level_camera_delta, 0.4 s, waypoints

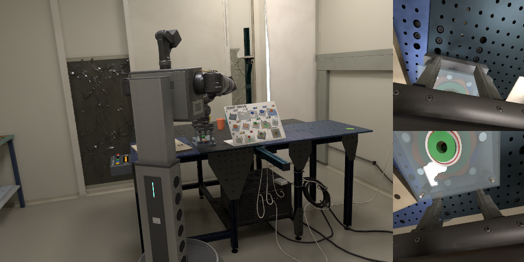R 30 515 2139, 0 100 -1, 97 0 22, 60. L -5 513 2291, 0 100 0, 97 0 23, 60. Base. Camera 574, -1 20 98, 100 7 0

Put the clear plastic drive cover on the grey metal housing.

R501491498502501500499 L500494501498501499499 B500500500
